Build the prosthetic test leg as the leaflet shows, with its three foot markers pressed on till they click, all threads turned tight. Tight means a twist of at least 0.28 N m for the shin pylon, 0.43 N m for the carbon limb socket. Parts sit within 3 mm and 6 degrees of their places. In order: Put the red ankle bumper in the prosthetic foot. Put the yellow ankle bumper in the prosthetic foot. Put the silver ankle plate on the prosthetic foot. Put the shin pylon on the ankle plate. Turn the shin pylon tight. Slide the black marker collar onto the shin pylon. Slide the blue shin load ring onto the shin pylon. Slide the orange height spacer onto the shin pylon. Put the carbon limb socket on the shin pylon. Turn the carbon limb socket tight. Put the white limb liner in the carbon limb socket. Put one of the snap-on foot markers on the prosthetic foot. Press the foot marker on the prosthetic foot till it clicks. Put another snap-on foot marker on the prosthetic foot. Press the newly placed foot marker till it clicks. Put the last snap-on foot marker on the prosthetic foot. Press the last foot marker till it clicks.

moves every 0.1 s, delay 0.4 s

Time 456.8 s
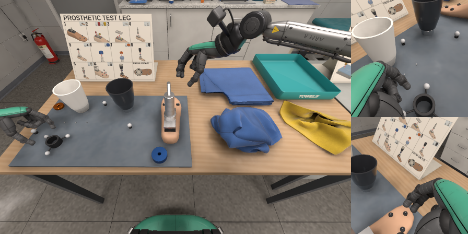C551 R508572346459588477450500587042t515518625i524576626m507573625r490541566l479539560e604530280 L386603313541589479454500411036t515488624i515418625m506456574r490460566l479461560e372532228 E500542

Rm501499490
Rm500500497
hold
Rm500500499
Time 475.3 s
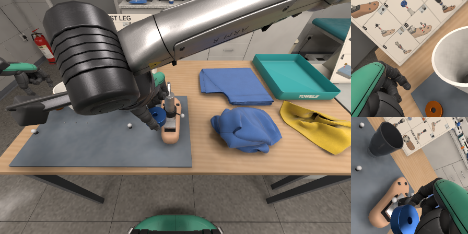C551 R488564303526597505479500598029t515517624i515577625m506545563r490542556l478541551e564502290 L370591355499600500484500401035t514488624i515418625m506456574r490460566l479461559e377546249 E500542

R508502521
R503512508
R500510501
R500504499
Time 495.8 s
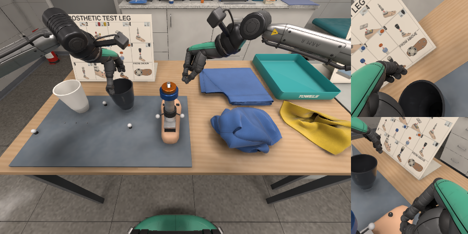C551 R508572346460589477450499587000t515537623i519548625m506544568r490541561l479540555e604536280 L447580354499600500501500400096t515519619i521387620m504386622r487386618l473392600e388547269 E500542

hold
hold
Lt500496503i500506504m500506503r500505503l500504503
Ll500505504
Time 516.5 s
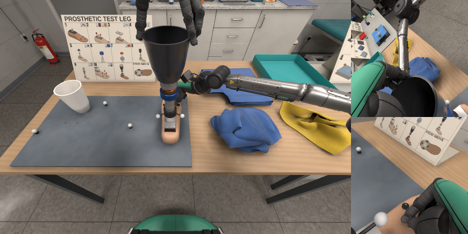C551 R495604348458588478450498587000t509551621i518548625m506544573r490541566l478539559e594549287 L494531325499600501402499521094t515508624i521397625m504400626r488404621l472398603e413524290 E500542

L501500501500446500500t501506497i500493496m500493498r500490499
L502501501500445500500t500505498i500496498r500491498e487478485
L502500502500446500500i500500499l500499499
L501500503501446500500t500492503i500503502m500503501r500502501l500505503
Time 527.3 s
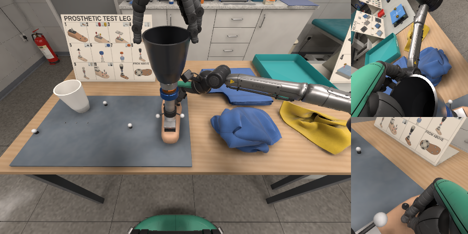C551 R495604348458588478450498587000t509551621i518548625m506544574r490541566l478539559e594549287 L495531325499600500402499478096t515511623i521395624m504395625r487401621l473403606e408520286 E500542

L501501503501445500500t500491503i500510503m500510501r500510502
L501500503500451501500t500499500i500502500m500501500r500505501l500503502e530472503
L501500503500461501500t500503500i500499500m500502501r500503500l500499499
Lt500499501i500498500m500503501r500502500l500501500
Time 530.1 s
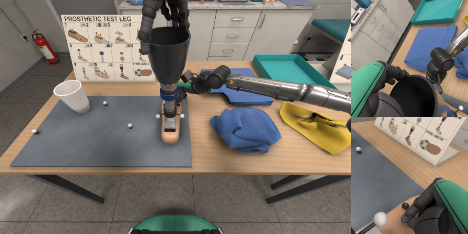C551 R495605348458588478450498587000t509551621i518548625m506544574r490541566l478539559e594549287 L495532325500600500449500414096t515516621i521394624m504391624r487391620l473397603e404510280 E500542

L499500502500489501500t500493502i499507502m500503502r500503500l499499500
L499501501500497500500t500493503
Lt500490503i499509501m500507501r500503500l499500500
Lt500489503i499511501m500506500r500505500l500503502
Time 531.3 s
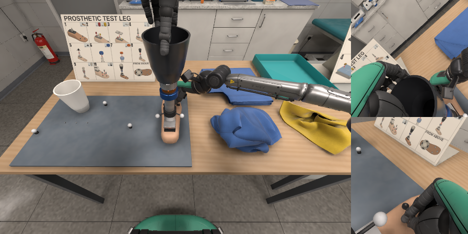C551 R495604348458588478450498587000t509551621i518548625m506544574r490541566l478539559e594549287 L495531325499600499484499401092t516508624i522401625m503401626r487405621l473406608e412500281 E500542

L499501502501556498500t498494502i499507502r501501501
L499501503500556498500t498494501i499506501m501500500e519518518
L499501503500550498500t499497501i500503501l500499500
L499501503500540498500t501500500i500501500m499500500r500500499l500501500
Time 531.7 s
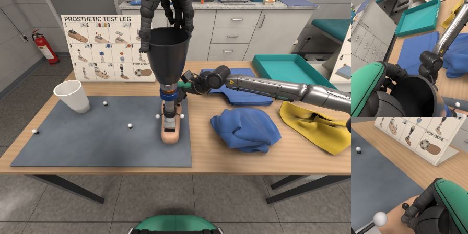C551 R495605348458588478450498587000t509551621i518548625m506544574r490541566l478539559e594549287 L495532325498600500418499443091t516507625i522401625m504401626r487405621l473406608e403512281 E500542

L499501503500520499500i500499500m499499500r499499499l500499500
L500501503500494499500t500501500i500498500m499498500r499498499l500498499
L500500502500472499500i500498500m500497500r500497500
L500500502500456500500t500502499i500498500m500496500r500497500l500498499e474488482
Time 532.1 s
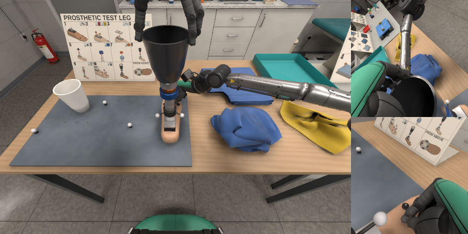C551 R495604347458588478450497587000t509551621i518548625m506544574r490541566l478539559e594548287 L494531325499600501401499515093t515509624i522400625m504401626r487405622l472406607e410520288 E500542

L501500502500448500500t500507497i499492497m501493498r500489500l500491496
L502500502500446499500t499506497i499494497m501494498r500487499l500489494
L502501502500446499500t499503498i499496498r501491499e494475486
L501501502500445500500i500499500
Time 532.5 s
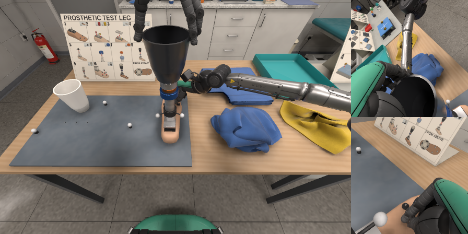C551 R495604347458588478450498587000t509551621i518548625m506544574r490541566l478539559e594549287 L494531325499600501400499498096t516510624i522397625m503398626r487403621l473405607e410520288 E500542

L501500503501445500500t500494503i500506503m500504501r501506501l500503502
L502500503501445501500t500491503i500509503r500506501e526467500
L501500503500451501500i500506502m500504501r500504501
L501500503500461501500t500499500i500498499m500505500r500505500l500503501
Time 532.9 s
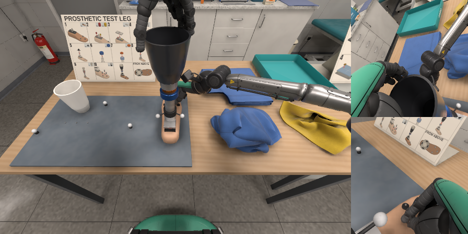C551 R495604348458588478450498587000t509551621i518548625m506544574r490541566l478539559e594549287 L495532325500600500432500426096t515515621i521390622m504392624r487390620l472394601e403512281 E500542

Lt500505499i500503501m500501501r500507500l500504502
L500501502500507501500t501500500i500506501m500501500l500505502
L499501501500529501500t501495501i500505501m500503500r500500501l500503502
L499501501500544500500t500495501r500498500e470522495
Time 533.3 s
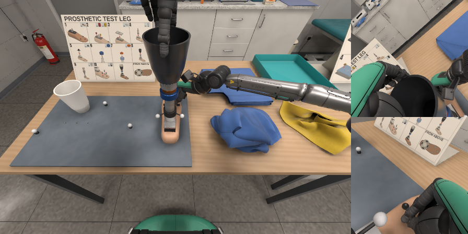C551 R495604348458588478450498587000t509551621i518548625m506544574r490541566l478539559e594549287 L495531326500600500501500400096t515507624i521397625m504396625r488396621l472397603e412500280 E500542

L500501501499552499500
L500501501499555499500l500498499
L499501501500555500500t500498501i501503501l500498499
L499501501500555500500t500497501i501504501e498524508
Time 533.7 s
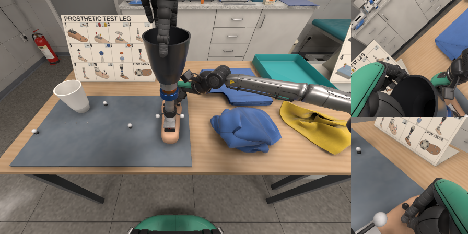C551 R495604348458588478450498587000t509551621i518548625m506544574r490541566l478539559e594549287 L495531325499600501483501401093t515507624i521399625m504399625r488401622l472402606e412500280 E500542

L499501502499555499500
L499501502499555499500
L499501502500549499500t500503499i501498500m500494500r500494500l499495497
L500501502500539500500t500508497i501493498m500489498r500491499l499491495e524505514
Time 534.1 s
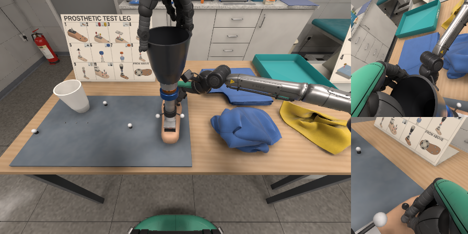C551 R495604348458588478450498587000t509551621i518548625m506544574r490541566l478539559e594549287 L495531325499600501417499444093t515508624i521398625m504400625r488400621l472401605e403512281 E500542

L500501501500519500500t500509497i501493498r500492499l499491495
L500501501500493500500t500506498i500494498m500496499
R501512498 L500501502500471500500t500502499i499498499l500498499
L500500503500455501500l501501500
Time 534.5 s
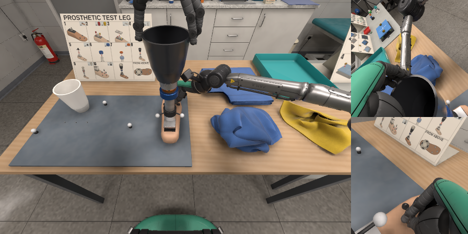C551 R495604347458588478450498587000t509551621i518548625m506544574r490541566l478539559e594548286 L494531325500600501401500516096t515509624i521397625m504396625r488396621l472399604e410520288 E500542

L501500502500448500500t500499500m500501500e476482479
R502513498 L501500501500446500500l500499499
L501500501500445500500
L501500502501445500500
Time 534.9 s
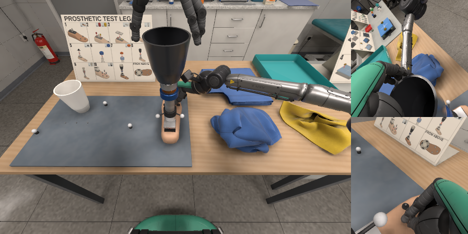C551 R495604348458588478450498587000t509551621i518548625m506544574r490541566l478539559e594549287 L494532325499600501400499498096t515516621i521391623m504390624r488391620l471392600e410520287 E500542

Rt506492503 L501501503501445500500t500496502i500505502m500505501r500506501l499505503
L502501503501445500500t500491503m500510501e527467500
Ri499501500 L501500503501451501500i500504502m500509502r500504501
Ri499502501 L500499503501461501500t500498501i500502501m500503501r500505500
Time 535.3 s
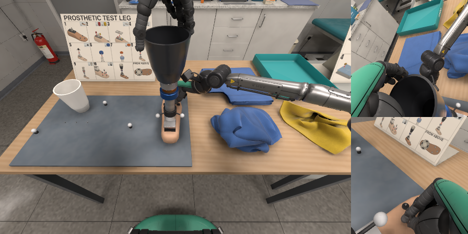C551 R495604347458588478450498587000t509551621i518548625m506544574r490541566l478539559e595549287 L495531325499600500433499426096t515515621i521391622m504391624r488391620l473395602e403511280 E500542

Rt506494503i499500500 L500501503500481501500t500503500i500502501m500501501r500504500
L500500502500506501500t501506498i500503501
Rt507503500i501491496m500500497r500500497l501500498 L500501501500529501500t501495501r500503500l500501501e480513497
Rt506499502i500496499 L500501501500545500500t500490503i500504501m500501500r500504500l500502501
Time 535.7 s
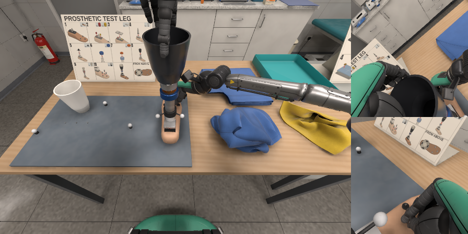C551 R495604348458588478450498587000t509551620i518548625m506544574r490541566l478539559e594549287 L495531325500600501501501400095t515508624i521395625m504399625r488396622l472401605e412499280 E500542

Rt507502500i501493497m500500497r500500497l501500497 L500501500499552500500t500485504i500506502m500502500
Rt508509497i503486494m500500497r500500497 L500501500499555500500t500486503i500507502m500503500e478529500
R502513498m500500497l500500498 L500501501500555499500t500488502i500508502
Ri503486494m500500497r500500497l500500498 L499502502500555499500i501510503
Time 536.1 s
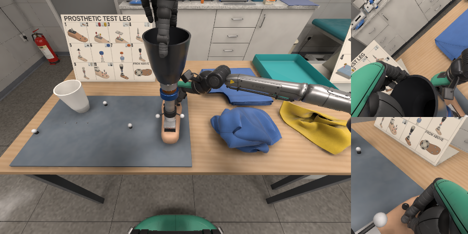C551 R495604348458588478450497587000t509551621i518547624m506544572r490541564l479539558e594549286 L495531325499600501483501401096t515509624i521397625m504400626r488401621l472402606e412499280 E500542

Rt507491504i500504501m500499498r500501499l500501499 L499502502500555499500
Rm500499501r500500502l500500501 L500501502499555499500e520518519
Rm500499503r500500504l500500503 L500501502499549500500t500495501i500505501m500502500
Ri499503501m500499504r500500504l500499503 L500501501500539500500t500499500i499500500m500499500
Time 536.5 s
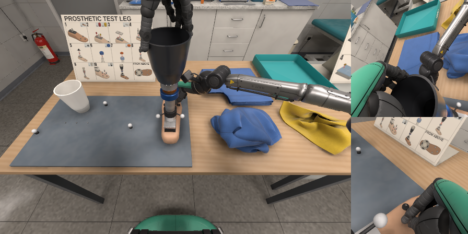C551 R495604348458588479450497587000t508551620i517547624m506545570r490540561l479539555e594549287 L495532325499600501417500444092t515506625i520396625m504400626r488404621l472403606e403511280 E500542

Rl500500503 L500501501500519500500t499500500i499499500r500499500l500499500
Rm500500503r500500502 L500501501500494500500t500501500i500498499m500497500r500498500l500498499
Rt506496502i500498499m500500501 L500501501500471501500i500497499m500497500r500497500e479494487
Rt506498502i500496499r500500499l500500499 L500501502500455501500t501501500i500496499m500496500r500496500l500497498
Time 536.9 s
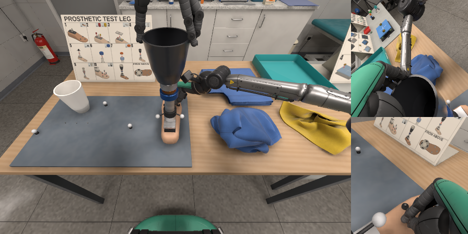C551 R495605348458588478450498587000t509551620i518548625m506544571r491540563l479540557e594549286 L494532325500600501401500516093t515507624i521396625m504401626r488404621l472403606e410520287 E500542

Rt507509497i502485493m500500497r500500497l500500497 L500500502500448500500t501506497i500492495m500493498r500490499l500493496e476482479
Rl501500497 L501500501500445499500t501507497i501493495r500490498l500494497
Rt506491504i499503501m500500497r499500498 L502500501500445500500t500505498i501496498
Rt507498502i500497499m500499499 L502500501500445500500t500501499i500501501
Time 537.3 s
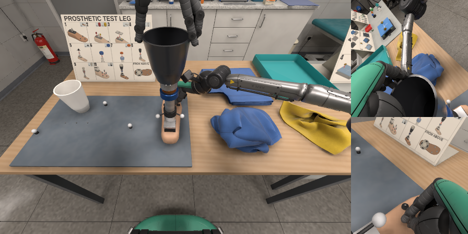C551 R495604348458588479450497587000t509551621i518548625m506544573r491541565l479540559e594549286 L494532325499600501400499498096t514510624i520394624m504398626r488401621l472402606e409519287 E500542

Rt508508497i502487494m500500497r500501498l500501498 L502500501501445500500t500494502i500505503m500504501r500509502l500503502e516468495
R501513497t506495503i499500500l500501499 L501500502501446501500t500494503i500510505m500509502
R502513497t507491504i499503501m500499500r500500501l500500501 L501499503501451501500t500497501i500503501m500499500r500503501l500499500
Rt507493503i500502500m500499502r500499503l500499503 L501500503501461501500t500496501i500503501m500500501r500501500l500499500e530477503
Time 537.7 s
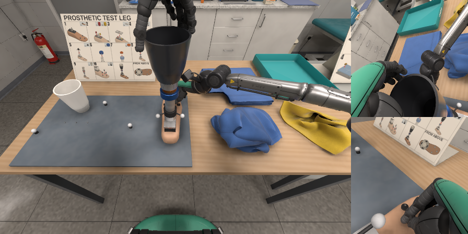C551 R495604348458588479450497587000t509551621i518547624m506544571r490540562l479540556e594549286 L495532325499600500432499426096t515516621i521387620m504391624r488391620l472397603e403511280 E500542

Rt507494503i500501500r500499503 L501501502500475501500t500499500i500499500m500503500r500502500l500501501
Rt508508497i502486494m500499500r499500500l501500500 L500500502500488501500i500501501
Rm500500497r500500497l501501498 Li500503501m500505500r500501500
R501514496 Li500504501
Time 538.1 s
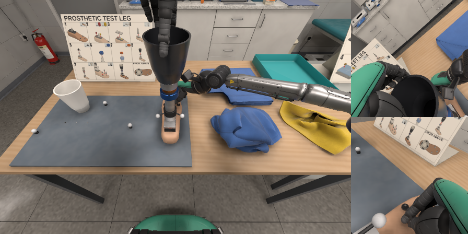C551 R495604348458588479450497587000t508551621i518547624m506544570r490541562l479540556e594549287 L495531326500600501501501400096t514512623i521395624m504395625r488398621l472399604e412499279 E500542

R501513496t506491504i498504501r500501498l500500498 Li500504500
Rm500499501r500500501l500499501 L501501501500507500500t502493503i500502501r500504500l500502501
Rm500499503r500500503l500499503 L501501501500518500500t502488504i500503501m500502500
Rm500499504r500500504 L501501501499531500500i500504501
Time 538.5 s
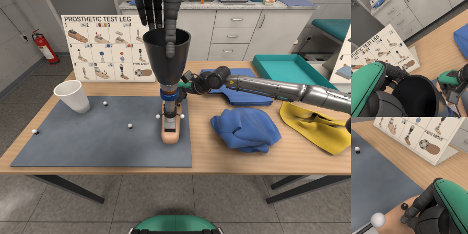C551 R495605348458588479450497587000t509552620i518546624m506544570r490540562l479540556e594549287 L495532326500600501517501401096t513513622i521397625m504400625r488400621l473402605e417495280 E500542

Rl500500502 L500501501499544500500t499489502i500506501m500503500e470523496
Rm500500503r500500502 L500501501499552499500t498489502r500501500
Rl500500501 L500501500500555499500t498489503i500506502m501504501
L500500501500555499500t498489502i500508502m501506500r500502500l500501500e488528505
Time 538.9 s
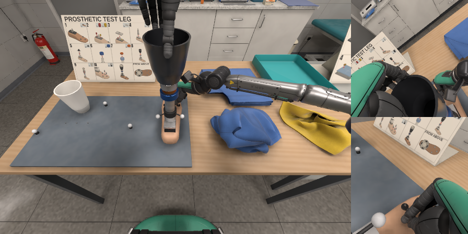C551 R495605348458588479450497587000t509552620i518547624m506544571r490540563l479539557e594549287 L495532325499600501499501400095t515510624i521398625m504401625r488404621l473404606e414497280 E500542

L499500501499555499500t498490502i500508502r500501500
L499501501499555500500t498489502m501505500
L499501502499556500500
L500501502499550499500t499494501i500504501m500503500e526513520
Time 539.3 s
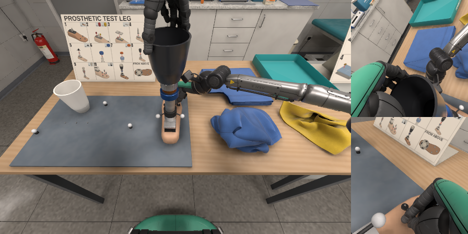C551 R495605348458588479450497587000t509551620i518548624m506544573r490540565l478539559e594549286 L495532325499600501430500428093t514508624i521398625m504400625r488405621l473404607e404508279 E500542

L500501501499540499500t500501500i499500500m499500500
Li500499500m500499500r500499500l500499500
L500500501499494501500t500501500i500499500m500498500r500498500l501500500
L500500501500471501500t499500500i500499500m500497500r500497500l500498499
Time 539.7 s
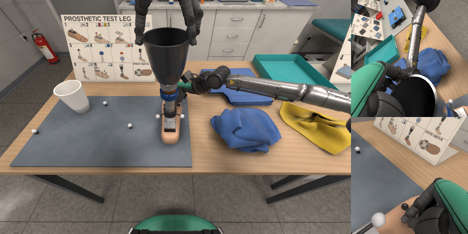C551 R495605348458588479450497587000t509551620i518548624m506544573r490540566l478539559e594549287 L495532325499600501400499501093t514508624i521399626m504401625r488405621l473405606e407518285 E500542

L500501501500456500500t500501500i500498500m500497500r500496500l500497499e473488481
L501501501500448500500t501507497i499494497m500492499r500492500l499493497
L501500501500445500500t502506497i499492496r500489499l500493496
L502500502500445500500t501503499i500495498m500495499r500491498l500492495
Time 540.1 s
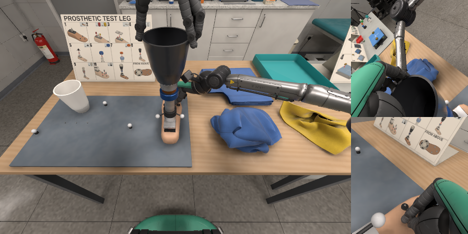C551 R495605348458588479450497587000t509551620i518548624m506544573r490540566l478539559e594549286 L494532325499600501401499514096t514511623i522397625m504399625r488404621l473404607e412520288 E500542

L502500502500445500500i500499500e506470490
L501500502500445500500t500494503i500507503m500505501r500503501l499503502
L501500502501445501500t500493503i500507503r500509502
L501500502501451501500t500493502e531470501
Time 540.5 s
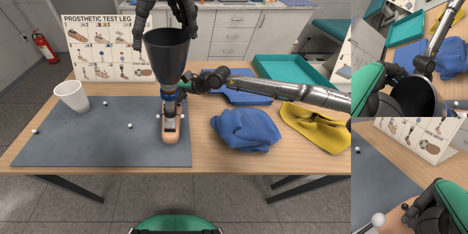C551 R495605348458588479450497587000t509551620i518548624m506544573r490540566l478539559e594549287 L495532325499600500419500441096t515516621i521390622m504392624r488393621l473398603e403513281 E500542

L501500502501461501500i500503501m500505500
L500500502t500497501m500505500
L500500502500507501500t501496501i500503501m501500500r500502500l500501501
L499501501499529500500t501492502i500504501m500499500r500503500l500502501
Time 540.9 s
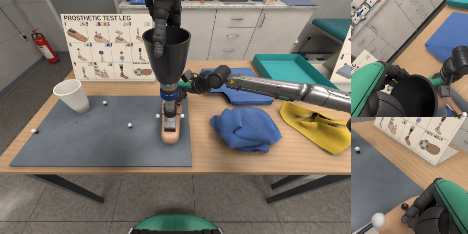C551 R495604348458588479450497587000t509551620i518548624m506544573r490540566l478539559e594549286 L495531325500600500486500401096t515511623i521395624m504396625r488397622l472400605e409501279 E500542

L499501501499544500500t500487503i500506502m500500501e470523497
L498501501500553500500t498486503i500507502m500502501
L499501501500556500500t498486502
L499502503500555499500t498487502m500502500e488530506
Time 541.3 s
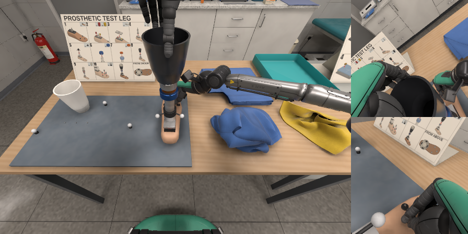C551 R495604348458588479450497587000t509551620i518548625m506544573r490540566l478539559e594549287 L495531325500600501499501400095t516509624i521398625m504399625r488401622l472401605e414496279 E500542

L499502503500555499500t498488502i499508502
L498502503500555499500
L499502503499556500500e521519521
L500501503499550500500t499494501i500504501m500501500
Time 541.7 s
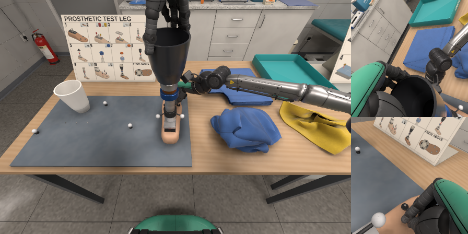C551 R495605348458588479450497587000t509551620i517548625m506544573r490540566l478539559e594549287 L495532325499600501430500428093t517506625i521397625m504399626r488402622l472402606e404507279 E500542

L500501503499540499500t500501500i500501500m500501500
Li500499500m500499500r500499500l500499500
L501501503500495500500t499501500i500498500m500498500r500498500l500498499
L501501502500472500500t498501500i500498499m500497500r500497500l500498499e482491488
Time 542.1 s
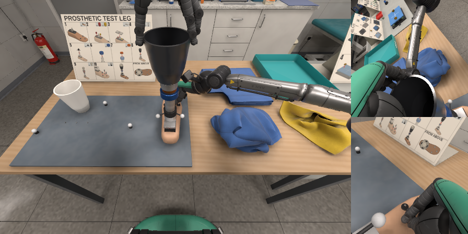C551 R495605348458588479450497587000t509551620i517548625m506544573r490540566l478539559e594549287 L495532325499600501400499500093t517506625i521398625m504399626r488402622l472402606e407517285 E500542

L501501501500456500500t499501500i500498499m500497500r500496500l500497498
L500500501500448500500t499506497i499493496m500494498r500490498l500494497
L500501502500446500500t499507497i499491495
L501501502500445500500t499504498i499490494e494473484
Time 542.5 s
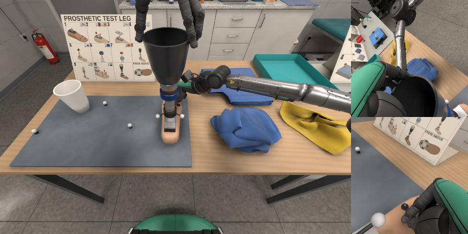C551 R495605348458588479450497587000t509551620i518548624m506544573r490540566l478539559e594549286 L495532325499600501401499514096t517510624i522396625m504398626r488401622l472402606e412520288 E500542

L502501502500445500500t499500500i500493496m500498500l500496498
L502500502500445500500t499489504i500508503m500504502r500504502l500504502
L501500502500445500500i500512505m500505501r500509502l500503502e527468499
L501500502501451501500i500512504m500505501r500505501l500502501
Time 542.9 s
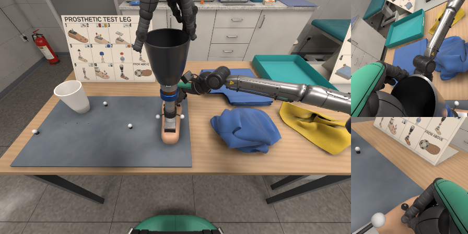C551 R495605348458588479450497587000t509551620i517548625m506544573r490540566l478539559e594549287 L495532325499600500419499442096t516516621i521392623m504392624r488391620l472397603e403513281 E500542

L501500503501461501500t501498501i500502501m500505500r500505500
L501500503500481501500t502496501i500502500m500501500r500505500l500502501
L501500502500506501500t502491502i500505501m500501500l500504502
L500501501499529501500t502486504i500507502m500501501e480513498
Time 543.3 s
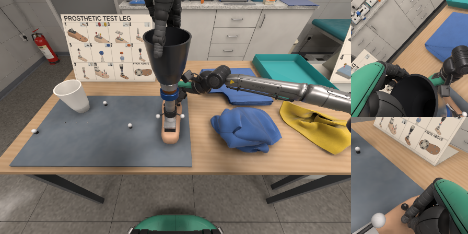C551 R495604348458588479450497587000t509551620i517548625m506544573r490540566l478539559e594549287 L495532325500600500486500401096t513510624i521397625m504395625r488397622l472399604e408500278 E500542

L499501501499545500500t500485504i500506502
L499501502499553500500
L499502502500555500500t497488503i500509502m500502500e476532501
L499502502500556500500t496489502
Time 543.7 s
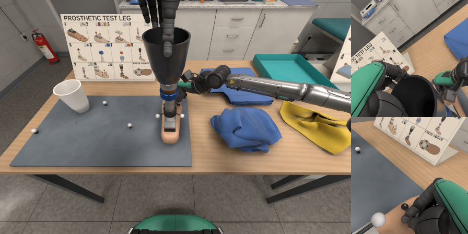C551 R495604348458588479450497587000t509551620i517548625m506544573r490540566l478539559e594549287 L495531325500600501499501400096t515510623i521400625m504398625r488402622l472401605e414495279 E500542

R501514497 L499502503499556500500
L499502503499556499500e510524517
L499502503499556499500
L500501503499550500500t498495501i500504501m500501500
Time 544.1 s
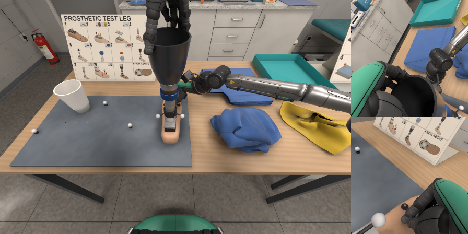C551 R495604348458588479450497587000t509551620i517548625m506544573r490540566l478539559e594549287 L495531325499600501431500428094t515508624i521399625m504398626r488403622l472403606e403506278 E500542

L500501503499540500500t500501500i499500500m500500501
Lt500501500i500499500m500499500r500499500l500499499
L500501502499495500500t500501500i500499500m500498500r500498500l500498499e496496497
R501513497 L500501501499472500500t499501500i500499500m500497500r500497500l500497498
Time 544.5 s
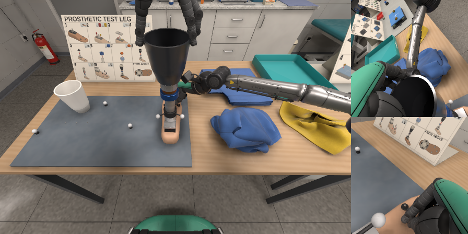C551 R495605348458588479450497587000t509551620i517548625m506544573r490540566l478539559e594549287 L495532325500600501400500500093t515507624i522399625m504399626r488403622l472403606e406517285 E500542

L500501501500456500500t500502499i500498499m500496499r500496500l500496498
L501500502500448500500t501506497i500493497m500495498r500490499l500492496
L501500502500446500500t501506497i499494497m500496498r500491498l500493496e485476480
L501501502500446500500t500503499i499493496m500497499
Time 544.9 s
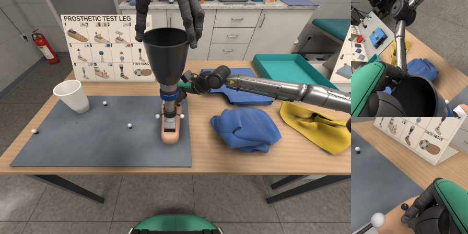C551 R495604348458588479450497587000t509551620i518548624m506544573r490540566l478539559e594549286 L494532325500600501401499513096t514510624i522396625m504397626r488401622l472401605e411519288 E500542

L501501502500445500500i499494496l500499499
L502500502500445500500t500489504i500505501m500505501r500505501l500504503e517468495
L502500502500445500500r500510502l500507505
L501500502500451501500t500494502i500506501l500503502
